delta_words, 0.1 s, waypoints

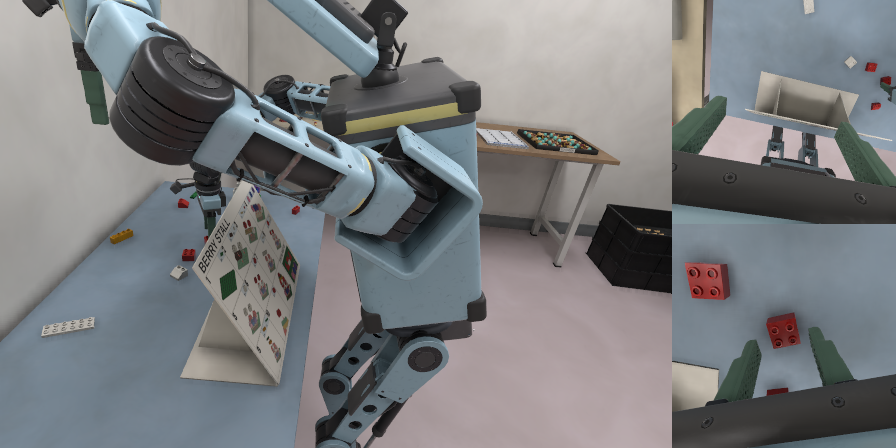R -308 632 1078, -1 100 0, -42 0 91, 49. L -316 180 658, 0 100 0, 1 0 100, 110. Base. Camera 681, 5 47 88, 100 -9 0

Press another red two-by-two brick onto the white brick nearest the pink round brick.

R left 1 down 19 near 1 L right 0 tipaway 0 B500500500
